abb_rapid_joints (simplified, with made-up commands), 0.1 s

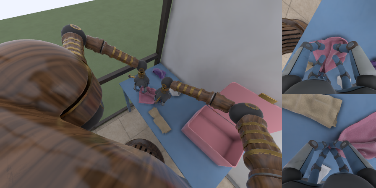R joints 7 67 -104 88 66 -76 45, 555 146 849, 0 0 -100, 74 67 0, 12, tips 0 -13 179, 14 3 178, 1 19 175, -12 2 177. L joints 62 89 -125 114 73 -59 -59, 547 355 892, 0 0 -100, 44 90 0, 43, tips 0 31 179, 31 0 179, 0 -31 179, -32 0 179. Torso joints 459. Base. Head 35 58. Camera 94 43 1685, 43 30 -85, 57 -82 0
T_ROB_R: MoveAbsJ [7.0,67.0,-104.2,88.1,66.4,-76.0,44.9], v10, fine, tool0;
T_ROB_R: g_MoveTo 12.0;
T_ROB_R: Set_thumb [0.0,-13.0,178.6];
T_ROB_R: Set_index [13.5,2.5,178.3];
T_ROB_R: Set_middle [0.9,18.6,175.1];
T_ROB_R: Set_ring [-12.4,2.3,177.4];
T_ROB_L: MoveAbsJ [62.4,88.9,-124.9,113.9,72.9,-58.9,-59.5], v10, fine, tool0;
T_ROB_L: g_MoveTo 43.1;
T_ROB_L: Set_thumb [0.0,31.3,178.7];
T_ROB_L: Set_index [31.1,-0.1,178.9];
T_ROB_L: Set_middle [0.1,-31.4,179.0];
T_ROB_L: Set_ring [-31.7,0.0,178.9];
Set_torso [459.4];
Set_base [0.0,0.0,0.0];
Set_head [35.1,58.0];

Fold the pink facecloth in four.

T_ROB_R: g_MoveTo 0.0;
T_ROB_R: Set_thumb [0.0,-6.5,174.4];
T_ROB_R: Set_index [3.2,-0.3,172.5];
T_ROB_R: Set_middle [0.0,16.2,173.6];
T_ROB_R: Set_ring [-3.9,0.3,172.5];
T_ROB_L: MoveAbsJ [62.8,86.1,-126.4,115.7,68.2,-59.6,-50.8], v300, fine, tool0;
T_ROB_L: Set_thumb [0.0,31.5,178.8];
T_ROB_L: Set_index [31.5,-0.1,179.1];
T_ROB_L: Set_middle [0.1,-31.7,179.1];
T_ROB_L: Set_ring [-32.0,0.0,179.0];
Set_base [0.2,0.0,0.0];
Set_head [35.0,58.0];
